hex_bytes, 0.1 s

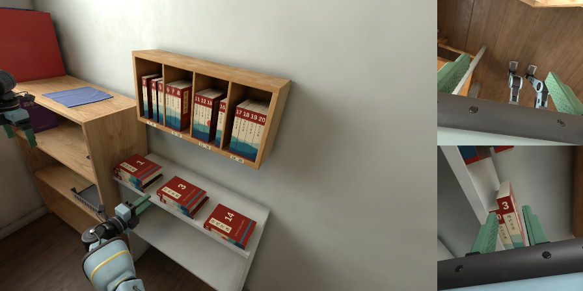R -207 640 582, 51 0 86, 4 -100 -2, 36. L -680 464 670, 0 100 0, 93 0 -36, 110. Base. Camera 685, 6 52 85, 99 -12 0

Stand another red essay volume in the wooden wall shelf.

80E7F58007FD7FC7EEACC800800800800800800000800800800
